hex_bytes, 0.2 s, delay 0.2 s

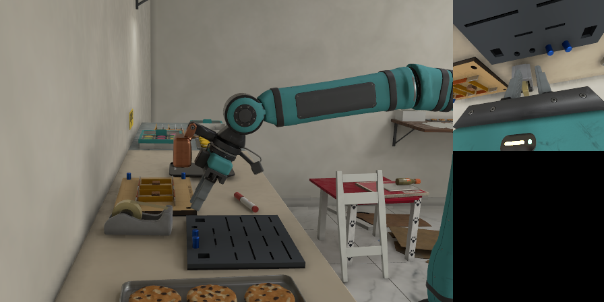R -58 323 980, -44 90 -4, 11 1 -99, 27. Base. Camera 404, 1 20 98, 100 -3 0

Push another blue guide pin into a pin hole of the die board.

83C82B868800800800C03800800800
